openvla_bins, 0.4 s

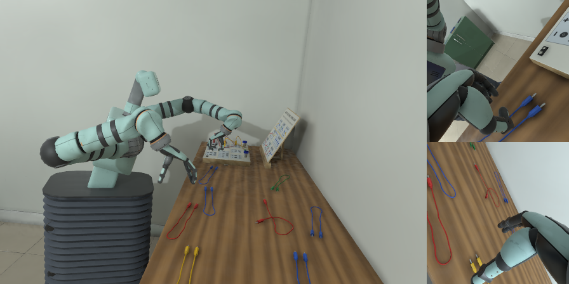R -113 118 992, -5 100 9, 97 3 25, 81, tips 13 -10 103, 18 89 104, 3 90 105. L 12 48 1698, -1 98 20, 98 5 -19, 14, tips 14 -21 91, 14 -58 91, 6 -37 63. Base. Camera 543, 7 -97 -23

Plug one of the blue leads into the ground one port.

128 128 128 128 128 128 255 128 128 128 128 128 128 128 128 128 126 153 117 209 137 125 45 128 128 128 128 128 128 128 128 128 128 128 128
